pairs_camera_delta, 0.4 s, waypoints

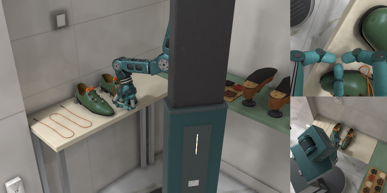R -107 56 1766, -16 75 64, -68 -55 48, 14, tips 0 -15 136, 13 8 136, -13 8 137. Base. Camera 934, -1 -87 -49

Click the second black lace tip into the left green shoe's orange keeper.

position x=-16 y=-10 z=+16 rotation rx=-4.3 ry=-33.5 rz=-31.6 grip=-1 thumb thumb_x=+0 thumb_y=+0 thumb_z=+0 index index_x=+0 index_y=+0 index_z=+0 middle middle_x=+0 middle_y=+0 middle_z=+0 | base forward=+0 left=+0 turn_left=+0.0
